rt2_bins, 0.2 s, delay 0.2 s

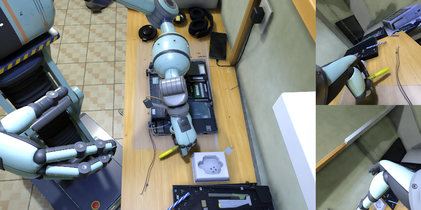R 505 -37 495, 7 94 -32, 99 -10 -8, 96, tips 15 -12 123, 21 106 124, 4 106 125, -13 107 122. L 530 204 33, 1 -3 -100, -92 39 -2, 0, tips 18 -35 106, 19 -56 108, 7 -44 65, -10 -42 58. Camera 707 -103 814, -36 41 -84, 74 67 1

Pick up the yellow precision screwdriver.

0 128 128 128 128 128 128 0 128 128 128 128 128 128 128 128 128 128 128 128 129 126 131 112 126 150 255 128 128 128 128 128 128 128 128 128 128 128 128
